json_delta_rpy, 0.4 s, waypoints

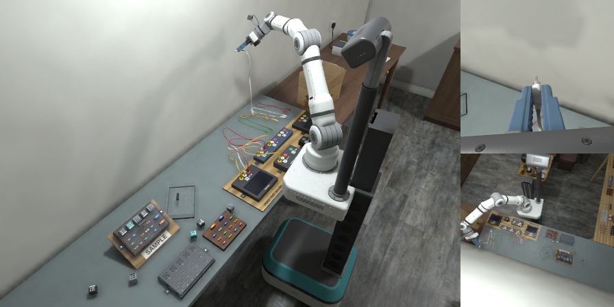R 673 -315 500, 64 43 -63, 35 -90 -26, 9. Base. Camera -178 1125 1279, 40 -61 -68, -85 -52 -4

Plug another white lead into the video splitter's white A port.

{"arm": {"position": {"x": 13.1, "y": -6.1, "z": 34.0}, "rotation": {"roll": 3.9, "pitch": -1.4, "yaw": -7.1}, "grip": 0.00}, "base": {"forward": 0.1, "left": 0.0, "turn_left": 0.0}}
